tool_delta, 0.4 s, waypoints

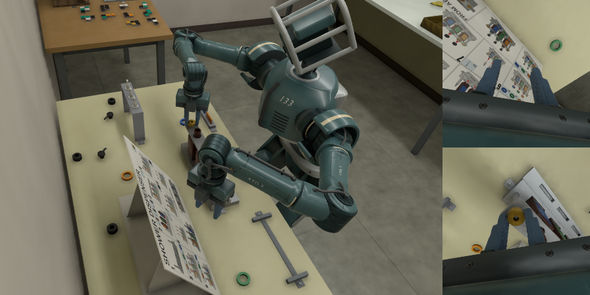R -28 845 1004, 0 100 0, 99 0 -12, 26. L 36 765 565, 0 100 0, 82 0 -58, 47. Base. Camera 995, 6 69 72, 100 -9 0

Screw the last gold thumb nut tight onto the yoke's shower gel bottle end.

R500500504500500511474 L500500500 B500500500
